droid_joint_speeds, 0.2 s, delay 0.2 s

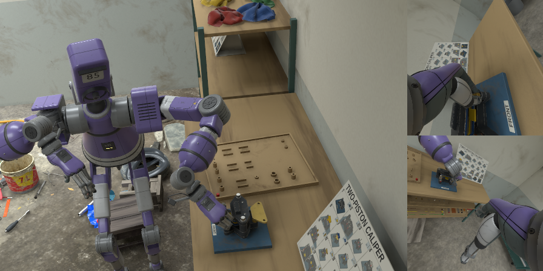R joints 130 42 -65 111 -88 81 -156, 481 -55 1089, 0 1 -100, 67 74 1, 96, tips 15 -12 123, 21 106 124, 4 106 125, -13 107 122. L joints -35 127 51 100 51 -80 68, 570 397 896, -16 48 -86, -92 -38 -4, 2, tips 15 -34 125, 16 -58 126, 6 -44 74, -10 -40 66. Torso joints 344. Base. Camera 1687 238 2014, -83 8 -55, 15 99 -7

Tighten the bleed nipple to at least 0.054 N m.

[0.00, 0.01, 0.01, -0.01, 0.01, 0.00, -0.02, 0.00, 0.000, 0.000, 0.000, 0.000, 0.000, 0.000, 0.000, 0.000, 0.000, 0.000, 0.000, 0.000, 0.13, -0.45, -0.04, 0.07, 0.10, 0.85, -1.14, 1.00, 0.004, -0.046, -0.011, 0.010, 0.042, -0.016, 0.000, 0.000, -0.005, 0.000, 0.000, -0.005, -0.003, 0.000, 0.000, 0.00]
